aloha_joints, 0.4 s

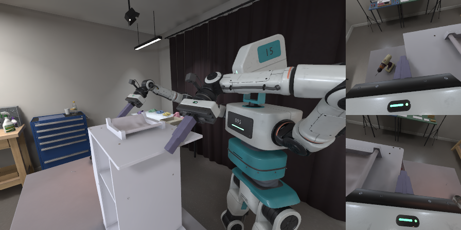R joints 107 20 -80 47 -88 64 -1, 754 -120 524, 66 37 -66, 50 -87 0, 0. L joints 146 40 -119 109 -97 86 87, 542 272 525, 67 34 -66, 46 -89 0, 0. Torso joints 401. Base. Camera 596 641 703, -17 -96 -22, -98 18 -3
[2.555, 0.705, -2.072, 1.906, -1.694, 1.492, 1.520, 0.00, 1.875, 0.352, -1.393, 0.820, -1.533, 1.118, -0.023, 0.00, 0.401, 0.000, 0.000, 0.000]

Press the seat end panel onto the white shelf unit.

[2.543, 0.686, -2.068, 1.892, -1.693, 1.490, 1.528, 0.00, 1.878, 0.350, -1.398, 0.837, -1.540, 1.117, -0.001, 0.00, 0.401, 0.000, 0.000, 0.000]
